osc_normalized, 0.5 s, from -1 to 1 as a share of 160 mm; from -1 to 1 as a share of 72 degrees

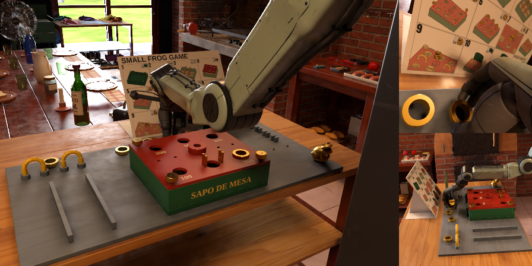R 787 82 37, 0 0 -100, 90 -44 0, 38, tips 19 26 149, 31 83 150, 8 83 150, -13 48 75. Base. Camera -288 308 522, 88 -27 -39, -28 -96 3

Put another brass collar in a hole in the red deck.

[-0.174, -0.010, 0.415, 0.001, 0.003, -0.072, 0.60, 0.004, 0.031, -0.012, -0.004, -0.018, -0.006, 0.002, -0.016, -0.009, 0.000, 0.010, -0.030, 0.000, 0.000, 0.000]
